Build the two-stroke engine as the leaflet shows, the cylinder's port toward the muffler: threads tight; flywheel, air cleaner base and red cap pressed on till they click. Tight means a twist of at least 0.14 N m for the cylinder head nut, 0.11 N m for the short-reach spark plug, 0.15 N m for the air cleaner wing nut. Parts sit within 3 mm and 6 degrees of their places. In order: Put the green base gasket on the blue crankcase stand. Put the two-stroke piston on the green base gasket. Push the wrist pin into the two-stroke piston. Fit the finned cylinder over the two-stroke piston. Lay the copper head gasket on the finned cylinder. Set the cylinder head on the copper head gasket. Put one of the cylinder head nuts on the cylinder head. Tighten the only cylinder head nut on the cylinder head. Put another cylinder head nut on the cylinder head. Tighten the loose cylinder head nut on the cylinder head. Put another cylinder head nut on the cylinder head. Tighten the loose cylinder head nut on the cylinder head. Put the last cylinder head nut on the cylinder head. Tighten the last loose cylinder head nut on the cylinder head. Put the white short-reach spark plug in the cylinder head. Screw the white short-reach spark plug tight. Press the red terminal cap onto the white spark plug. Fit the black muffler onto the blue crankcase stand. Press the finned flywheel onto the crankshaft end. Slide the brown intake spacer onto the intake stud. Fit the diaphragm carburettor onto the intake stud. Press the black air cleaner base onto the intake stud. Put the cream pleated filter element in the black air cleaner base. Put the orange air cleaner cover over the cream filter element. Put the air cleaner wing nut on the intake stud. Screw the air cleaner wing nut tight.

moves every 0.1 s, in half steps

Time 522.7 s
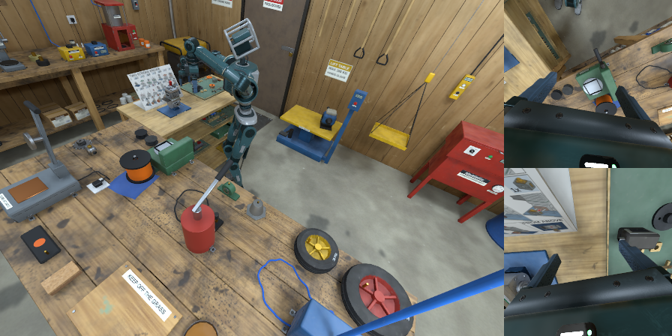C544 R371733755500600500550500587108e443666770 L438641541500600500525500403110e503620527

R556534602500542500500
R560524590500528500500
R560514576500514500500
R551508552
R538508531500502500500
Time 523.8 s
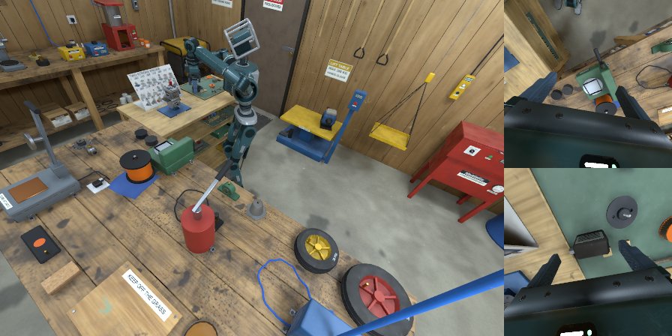C544 R388738776500600500565500576108e460661778 L438641541500600500525500403110e503620527

R510520488
R509530492501498498500
R503532499501500498490
R500534500
R499532502
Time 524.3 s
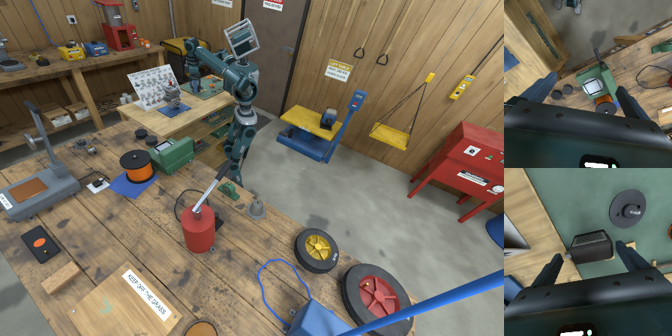C544 R389746775501600500564499577098e458663778 L438641541500600500525500403110e503620527

R500524500
R500514500
R500506500
hold
hold
R500500500500500500477
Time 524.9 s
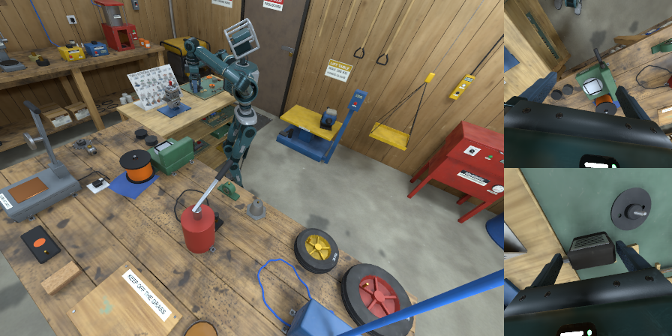C544 R389749775501600500564499577098e457664777 L438641541500600500525500403110e503620527

hold
hold
hold
hold
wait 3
R500470500
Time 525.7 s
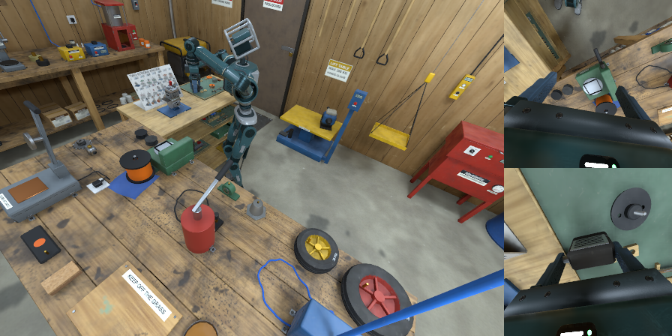C544 R389749775501600500564499577086e457664777 L438641541500600500525500403110e503620527

R500442500
R500434500
R495440494
R477444480500496500500
R457448463500492500500
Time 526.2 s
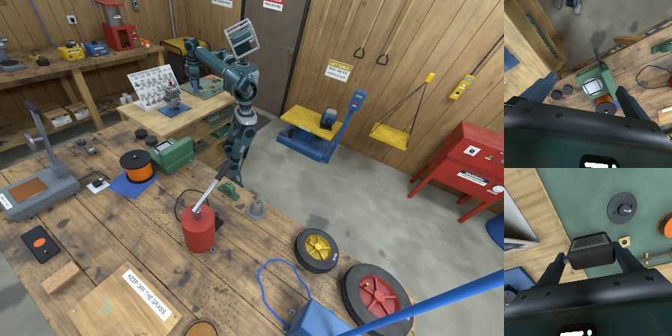C544 R387734773501600500563499577086e460661778 L438641541500600500525500403110e503620527

R438444443500486500500
R430438428500476500500e433506473
R429432419500468500500e427496466
R434428416500462500500e427494458
R440428412500458500500e430494455
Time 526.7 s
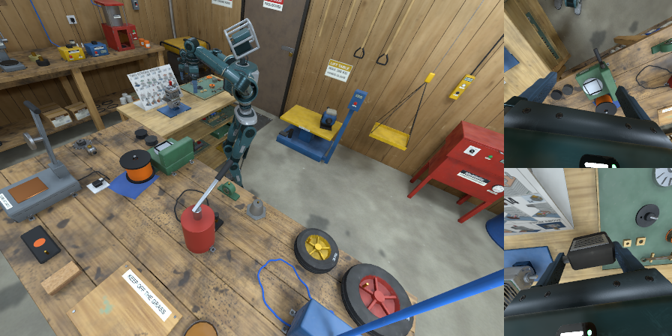C544 R369717754501600500543499590086e442662770 L438641541500600500525500403110e503620527

R445430409500454500500
R448430406499452502500
R451430403499448502500
R456432400499446502500
R461434398500446500500
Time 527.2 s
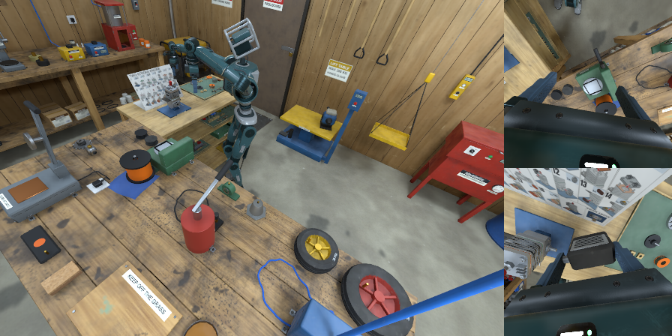C544 R356698729501600500498500600086e424658754 L438641541500600500525500403110e503620527

R464438394500446500500
R467444391499446502500
R473450387499448502500
R478456384499448502500
R483466379499452502500
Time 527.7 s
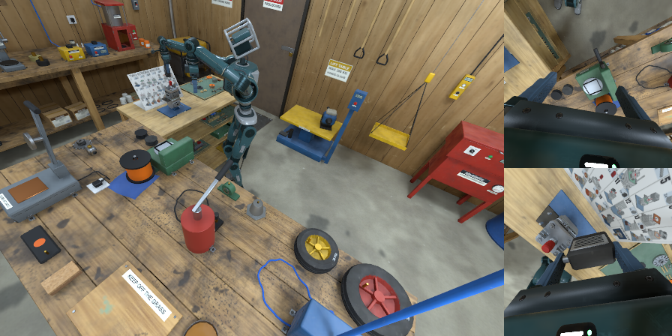C544 R347684699501600500450500587086e412650731 L438641541500600500525500403110e503620527

R489478375500454500500
R495496375500458500500
R502516379499464502500
R507542397499472502500
R508558423499478502500
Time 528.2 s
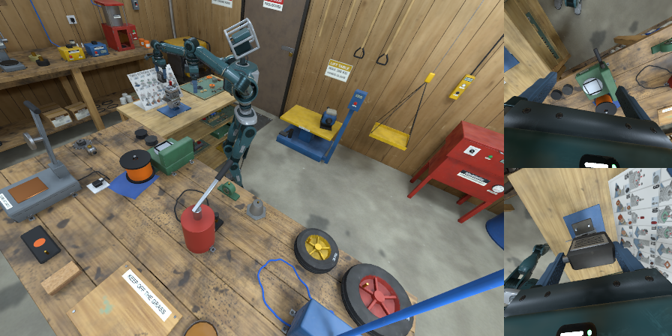C544 R347686667500600500423500563086e407649708 L438641541500600500525500403110e503620527

R504568455500486500500
R502570482500494500500
R501568498
R501564503
R500558500
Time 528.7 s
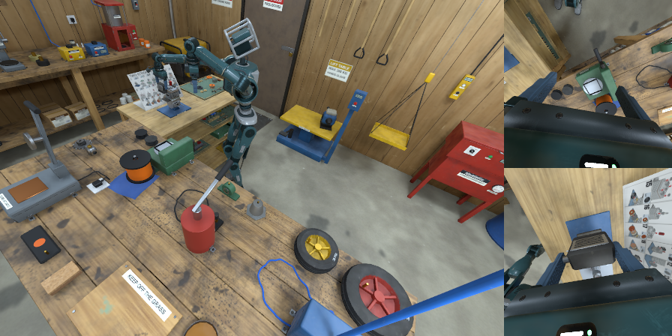C544 R348704661500600500419500558086e406658707 L438641541500600500525500403110e503620527

R501548498
R500528500
hold
hold
hold
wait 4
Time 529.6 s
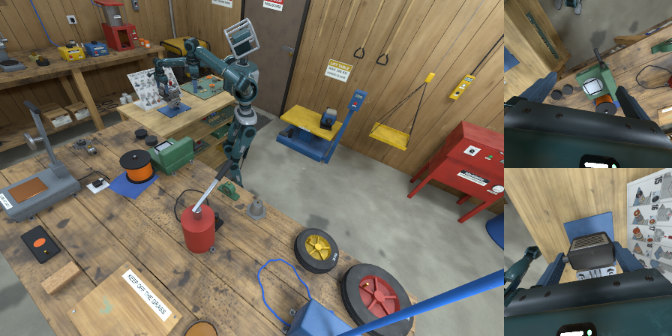C544 R348711661500600500419500558086e406661707 L438641541500600500525500403110e503620527

hold
R502500501
R505502504
R506506508501498498500
R508506509
R508506509
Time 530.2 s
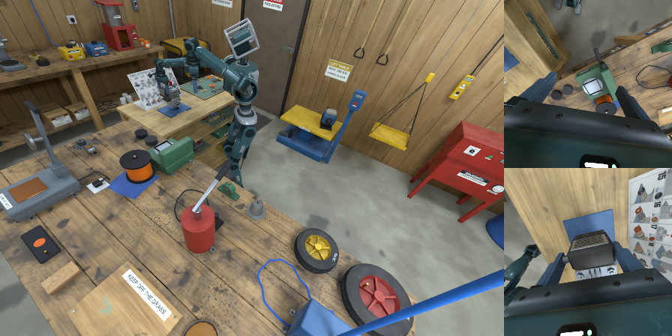C544 R349713662501600500418500557086e406662709 L438641541500600500525500403110e503620527

R506504508502500501500
R506504508
R505506506
R503508503
R502508501
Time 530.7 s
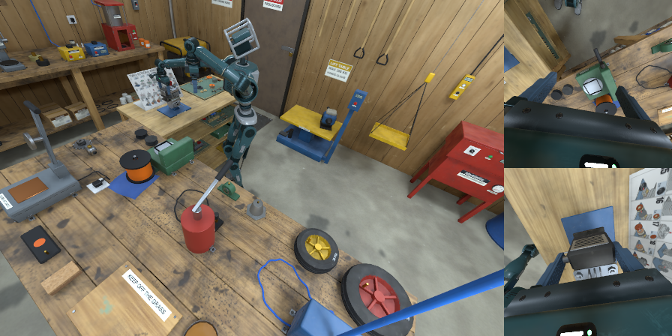C544 R350715664501600501418500557086e407663712 L438641541500600500525500403110e503620527

R501506498
R500506500
R500508500
R500508500
R500508500
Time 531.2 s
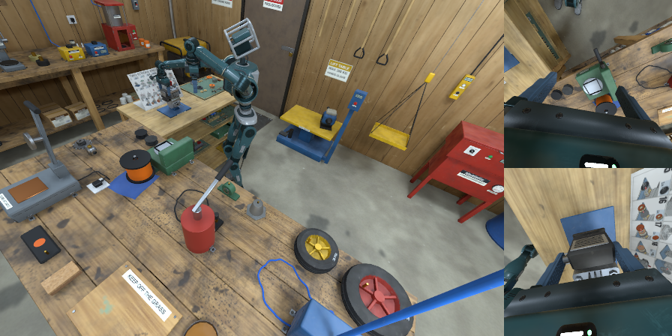C544 R350717664501600501418500557086e407664712 L438641541500600500525500403110e503620527

hold
hold
R500498500
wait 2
R500506500
R500514500
R500514500
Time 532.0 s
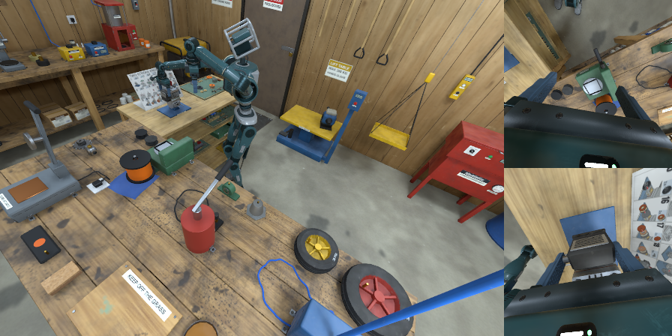C544 R350719664501600501418500557086e407665712 L438641541500600500525500403110e503620527

R500510500
R500506500
hold
hold
R500502500501500498516
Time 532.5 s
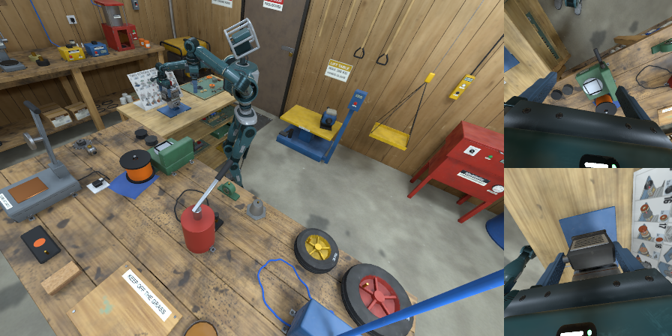C544 R350720664501600501418500557086e407666712 L438641541500600500525500403110e503620527

hold
R500502500500500500500
hold
hold
hold
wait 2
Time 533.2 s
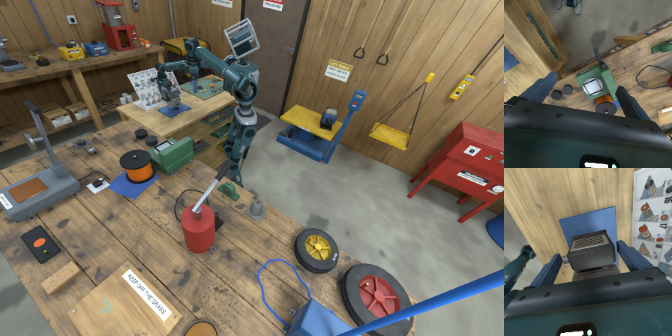C544 R350721664501600501418500557102e407666712 L438641541500600500525500403110e503620527

R500474500
R500446500
R500426500
R501420498
R501408498
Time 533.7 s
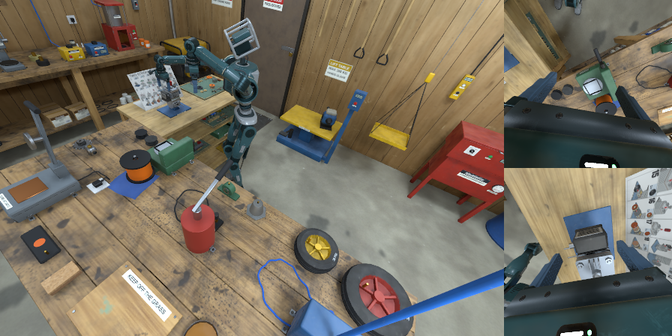C544 R350704663501600501418500557102e406660711 L438641541500600500525500403110e503620527

R500398500
R502400501
R502412501
R500432500
R500452500
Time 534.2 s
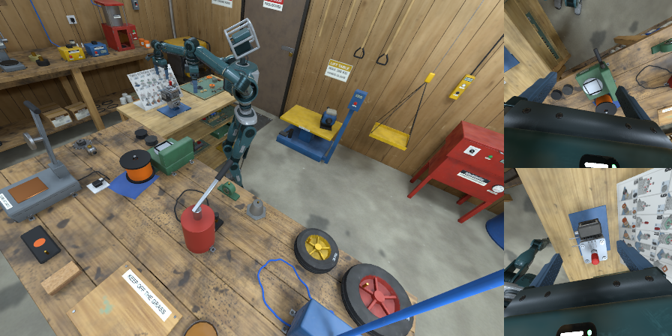C544 R350681664501600501418500558102e407647707 L438641541500600500525500403110e503620527

R500476500
R500492500
hold
hold
hold
B495496503
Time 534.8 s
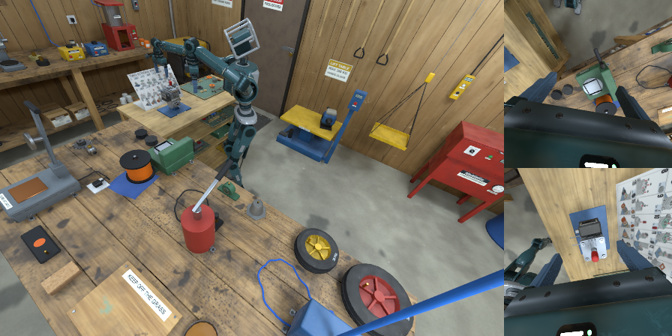C544 R350679663501600502418500557102e408645706 L438641541500600500525500403110e503620527

B486490507
B476483512
B468477516
B461472520
B456468522
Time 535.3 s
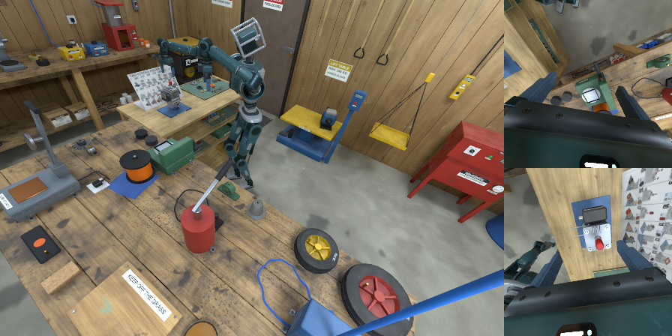C544 R362680669501600502415500553102e416645713 L456641552500600500531500405110e520620540

B454465524
B453464525
B454466524
B457469522
B462473519
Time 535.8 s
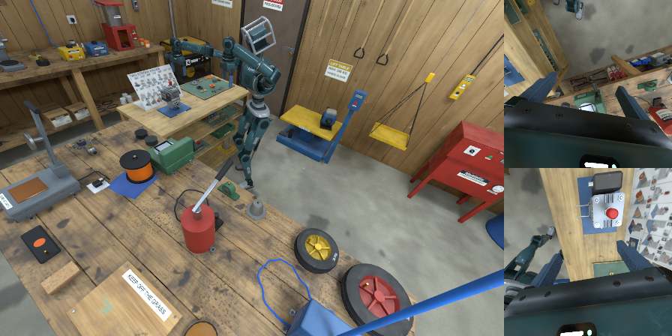C544 R380679681501600502411500545102e429645729 L484641572499600500539500408110e548620566

B469477516
B478483512
B488491507
hold
hold
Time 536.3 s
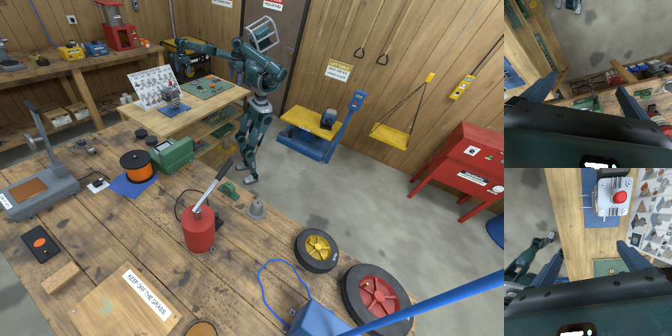C544 R385679685501600502409500542102e435645736 L493641579499600500542500409110e560620577

hold
hold
hold
hold
hold
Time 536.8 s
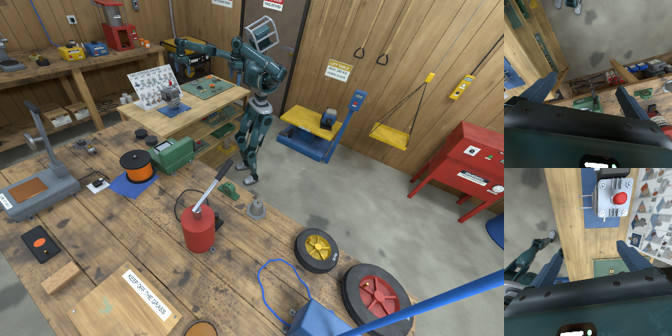C544 R385679684501600502409500542102e435645736 L493641579500600500542500409110e560620577

hold
hold
R499518523
R497536549
R493554575
R490562591500498500490
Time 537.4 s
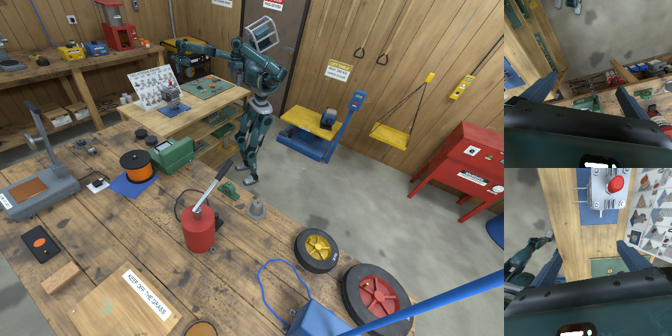C544 R385686694500600502409500542102e433650747 L493641579500600500542500409110e560620577

R485566600500492500500
R483566601501486498500
R480566603501476498500
R478564602498464499500
R478562604497456501500
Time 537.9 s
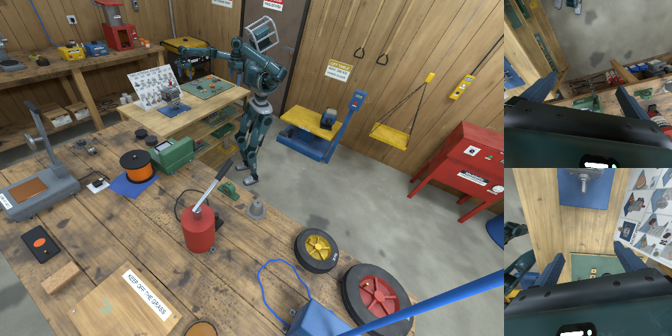C544 R380704721501600501403500525092e435659770 L493641579500600500542500409110e560620577

R478562604496450505500
R476560604493446510500
R475558601491442516500
R474556603491440520500
R476556604493440523500
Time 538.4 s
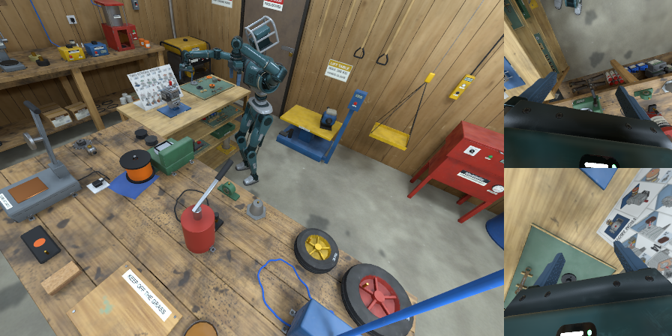C544 R373720749491599493404489475092e444666789 L493641579500600500542500409110e560620577

R477554606499442523500
R478552609504444522500
R480550611511448518500
R484550612516454516500
R489548614522460511500
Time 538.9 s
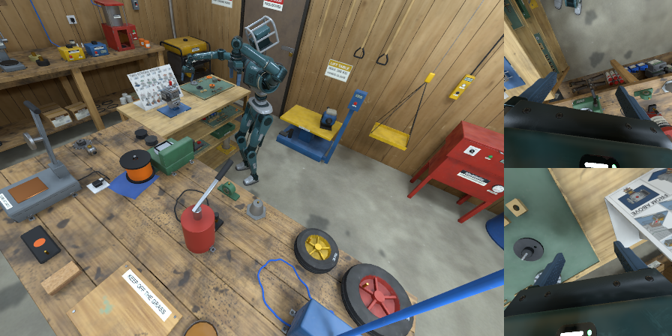C544 R368734779478597491431478432092e453669800 L493641579500600500542500409110e560620577

R494546620525466506500
R500542621527478502500
R509538618525488500500
R520528609521496498500
R528520597518500497500
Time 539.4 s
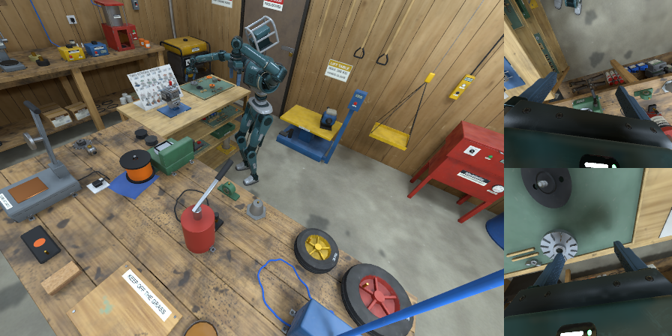C544 R370745810477597508445494417092e455672801 L493641579500600500542500409110e560620577

R530516570513502498500
R529512543509502499500
R517506518
R506500506
hold
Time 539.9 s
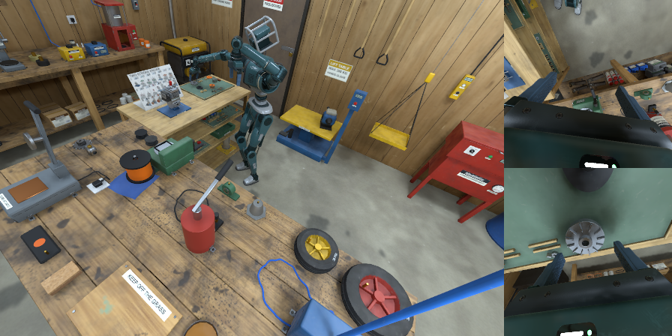C544 R375747821478597514444500417092e458671805 L493641579500600500542500409110e560620577

hold
hold
R500500500500512500500
R500498500498522499500
R500500500499532497500
R502502501499538497500
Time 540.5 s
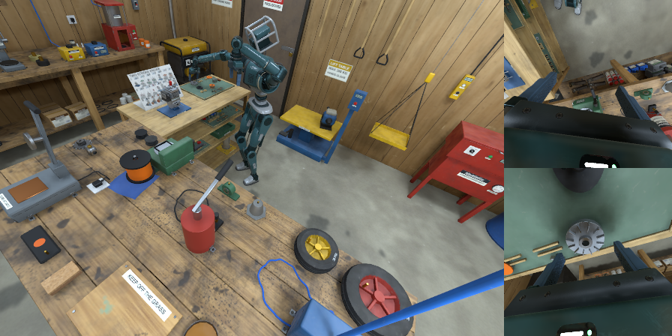C544 R375747821481597517433500426092e457672804 L493641579500600500542500409110e560620577

R501504503500544500500
R503504503502546501500
R502504501502538501500
R502502501500528500510
R500502500500516500500
